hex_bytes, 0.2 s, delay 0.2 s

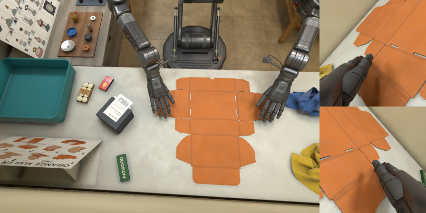R -33 930 425, 0 100 0, 28 0 -96, 29, tips 56 104 74, 27 143 97, 5 153 102, -17 141 102, -40 122 86. L 450 930 396, 0 100 0, 40 0 92, 30, tips 55 -104 74, 27 -144 97, 5 -153 102, -17 -145 97, -40 -123 85. Base. Camera 1709, -4 93 38, 100 4 0

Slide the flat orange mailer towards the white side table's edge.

81B76984A800800800B1180080080080080080080080080080080080080080080084A885840800800800AF2800800800800800800800800800800800800800800800800800800
